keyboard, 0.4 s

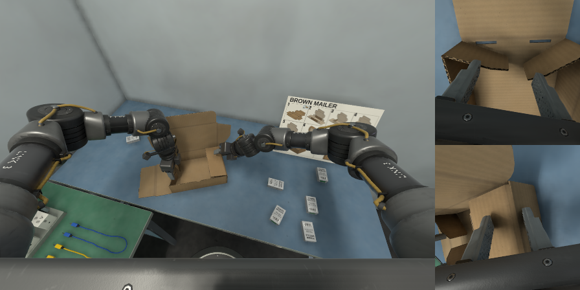R 12 666 473, -54 76 36, 84 52 16, 40. L -202 672 382, 0 100 -1, 6 1 100, 70. Base. Head 0 52. Camera 752, 0 79 62, 100 0 0

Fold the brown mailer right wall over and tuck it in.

R> a3 f24 s1 i4 l21 x1
